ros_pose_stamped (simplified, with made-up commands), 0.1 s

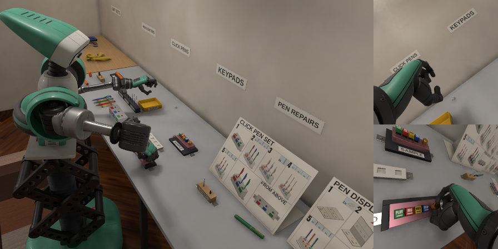R 391 -100 22, -8 4 -100, 92 -37 -9, 7, tips 17 31 106, 19 61 107, 7 45 63, -10 43 56, -22 42 51. L 518 361 172, 75 0 -66, -66 1 -75, 16, tips 17 -25 106, 17 -68 108, 7 -44 74, -10 -40 66, -21 -39 59. Base. Camera 223 -1138 919, 27 79 -54, 95 -29 6
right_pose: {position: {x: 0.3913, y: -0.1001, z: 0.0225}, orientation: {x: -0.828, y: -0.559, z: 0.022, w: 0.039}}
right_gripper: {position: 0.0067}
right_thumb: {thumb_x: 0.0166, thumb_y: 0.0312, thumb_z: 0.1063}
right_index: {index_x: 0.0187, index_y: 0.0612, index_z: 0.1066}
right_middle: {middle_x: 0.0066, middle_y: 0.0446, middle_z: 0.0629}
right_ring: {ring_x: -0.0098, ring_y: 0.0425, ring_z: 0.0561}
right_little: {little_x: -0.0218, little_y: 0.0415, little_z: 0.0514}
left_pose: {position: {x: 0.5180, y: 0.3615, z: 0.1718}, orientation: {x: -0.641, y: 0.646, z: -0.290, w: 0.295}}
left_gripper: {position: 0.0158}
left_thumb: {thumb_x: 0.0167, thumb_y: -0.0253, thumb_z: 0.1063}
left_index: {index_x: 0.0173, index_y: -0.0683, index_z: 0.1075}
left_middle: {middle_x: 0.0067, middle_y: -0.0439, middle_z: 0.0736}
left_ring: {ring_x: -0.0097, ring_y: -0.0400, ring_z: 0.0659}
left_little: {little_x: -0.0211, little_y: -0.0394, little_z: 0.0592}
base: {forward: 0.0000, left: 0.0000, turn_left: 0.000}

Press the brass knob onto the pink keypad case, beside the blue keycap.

right_pose: {position: {x: 0.3908, y: -0.1000, z: 0.0220}, orientation: {x: -0.829, y: -0.560, z: 0.007, w: 0.009}}
right_gripper: {position: 0.0000}
right_thumb: {thumb_x: 0.0186, thumb_y: 0.0427, thumb_z: 0.1008}
right_index: {index_x: 0.0207, index_y: 0.0487, index_z: 0.1011}
right_middle: {middle_x: 0.0066, middle_y: 0.0446, middle_z: 0.0628}
right_ring: {ring_x: -0.0099, ring_y: 0.0426, ring_z: 0.0557}
right_little: {little_x: -0.0212, little_y: 0.0411, little_z: 0.0519}
left_pose: {position: {x: 0.5197, y: 0.3616, z: 0.1712}, orientation: {x: -0.641, y: 0.646, z: -0.290, w: 0.295}}
left_gripper: {position: 0.0157}
left_thumb: {thumb_x: 0.0167, thumb_y: -0.0251, thumb_z: 0.1063}
left_index: {index_x: 0.0173, index_y: -0.0684, index_z: 0.1076}
left_middle: {middle_x: 0.0067, middle_y: -0.0439, middle_z: 0.0737}
left_ring: {ring_x: -0.0098, ring_y: -0.0399, ring_z: 0.0659}
left_little: {little_x: -0.0217, little_y: -0.0394, little_z: 0.0585}
base: {forward: 0.0000, left: 0.0002, turn_left: 0.000}
